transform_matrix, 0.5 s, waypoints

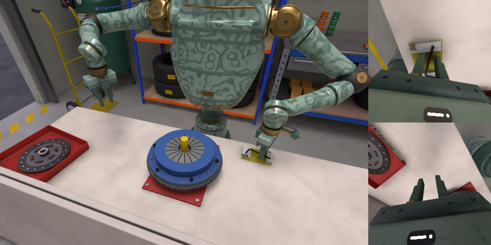R 342 -376 205, 0 -1 -100, -87 50 0, 30. L 253 273 26, 0 1 -100, 94 -34 0, 26. Base. Camera 922 168 642, -75 -27 -60, -33 94 -1
right matrix: -0.497 -0.868 -0.001 0.342 -0.867 0.497 -0.011 -0.376 0.010 -0.005 -1.000 0.205; gripper: 0.030
left matrix: 0.342 0.940 0.000 0.253 0.940 -0.342 0.007 0.273 0.006 -0.002 -1.000 0.026; gripper: 0.026
base: 0.000 0.000 0.000

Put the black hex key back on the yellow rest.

right matrix: -0.498 -0.867 -0.001 0.342 -0.867 0.497 -0.011 -0.376 0.010 -0.004 -1.000 0.205
left matrix: 0.075 0.997 -0.005 0.281 0.997 -0.075 0.008 0.298 0.007 -0.005 -1.000 0.114
